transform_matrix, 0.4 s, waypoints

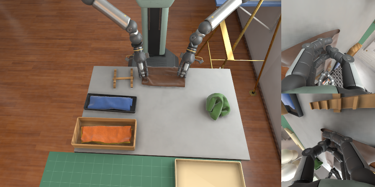R 629 -57 820, 62 21 -75, -77 0 -64, 0, tips 0 -2 143, 23 -4 144, 0 12 150, -23 -3 144. L 621 187 817, 62 -29 -73, 77 0 64, 0, tips 0 2 143, 23 1 144, 0 -11 150, -23 4 144. Base. Camera 1445 10 1870, -54 -6 -84, -6 100 -4
right matrix: 0.135 -0.770 0.624 0.629 -0.978 -0.001 0.210 -0.057 -0.161 -0.638 -0.753 0.820; gripper: 0.000; thumb: 0.000 -0.002 0.143; index: 0.023 -0.004 0.144; middle: 0.000 0.012 0.150; ring: -0.023 -0.003 0.144
left matrix: 0.187 0.766 0.615 0.621 0.957 -0.001 -0.290 0.187 -0.222 0.643 -0.733 0.817; gripper: 0.000; thumb: 0.000 0.002 0.143; index: 0.023 0.001 0.144; middle: 0.000 -0.011 0.150; ring: -0.023 0.004 0.144
base: 0.000 0.000 0.000

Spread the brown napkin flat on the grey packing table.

right matrix: 0.135 -0.769 0.624 0.624 -0.978 -0.001 0.210 -0.057 -0.161 -0.639 -0.752 0.822; thumb: 0.000 -0.011 0.146; index: 0.023 0.007 0.147; middle: 0.000 0.004 0.145; ring: -0.023 0.006 0.147
left matrix: 0.188 0.766 0.615 0.616 0.957 -0.001 -0.291 0.187 -0.222 0.643 -0.733 0.818; gripper: 0.001; thumb: 0.000 0.011 0.145; index: 0.023 -0.007 0.147; middle: 0.000 -0.005 0.145; ring: -0.023 -0.008 0.146
base: -0.001 0.001 -0.001
